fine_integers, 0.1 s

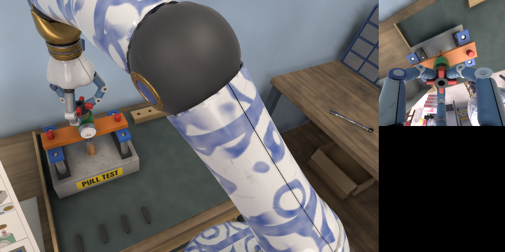R 557 209 1014, -1 0 -100, -80 -60 1, 35, tips 0 -22 131, 17 7 132, -32 16 138. Base. Camera 77 240 1453, 56 -40 -73, -47 -88 11
55722,20865,101409,28092,-13964,-74,3491,0,-2191,13110,1740,718,13190,-3161,1646,13785,0,0,0

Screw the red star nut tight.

55708,20877,101407,28527,-13042,-74,5149,0,-3299,13462,2900,1576,13543,-3821,2104,14540,-11,-4,0
